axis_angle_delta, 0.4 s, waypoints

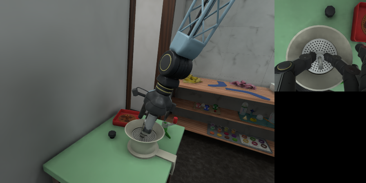R 571 270 887, 23 18 -96, 66 -75 2, 14, tips 0 -21 175, 30 94 176, 0 17 178, -30 95 176. Base. Camera 220 613 1216, 73 -60 -33, -62 -78 6

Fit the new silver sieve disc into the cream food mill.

position: 0.0 0.0 -0.1; gripper: 2.5; thumb: 0.0 -0.7 0.0; index: 0.0 0.2 -0.1; middle: 0.0 0.6 0.0; ring: 0.0 0.2 -0.1
base: 0.0 0.0 0.0
